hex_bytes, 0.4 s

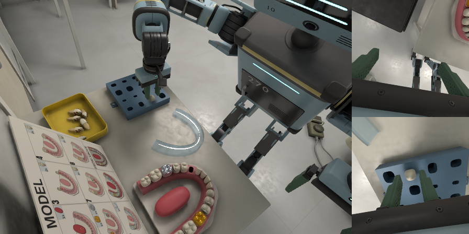R -19 576 544, 0 100 -1, -82 0 -57, 32. L 340 420 113, 0 100 0, -68 0 74, 110. Base. Camera 644, 9 79 61, 99 -12 0

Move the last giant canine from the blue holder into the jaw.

7EF8028E2800800800B5B800800800800800800000800800800
